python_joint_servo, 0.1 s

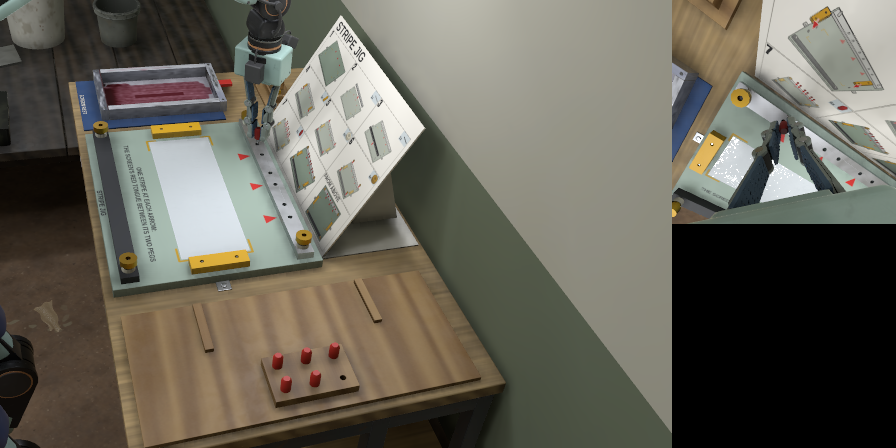R joints -37 66 -25 59 27 60 141, 619 275 71, 0 0 -100, 78 -62 0, 14. Torso joints 428. Base. Camera 241 -1023 943, 32 71 -63, 94 -32 12
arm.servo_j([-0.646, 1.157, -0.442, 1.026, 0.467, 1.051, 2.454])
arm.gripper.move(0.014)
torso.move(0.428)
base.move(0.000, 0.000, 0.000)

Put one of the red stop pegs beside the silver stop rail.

arm.servo_j([-0.645, 1.162, -0.440, 1.026, 0.467, 1.046, 2.448])
arm.gripper.move(0.000)
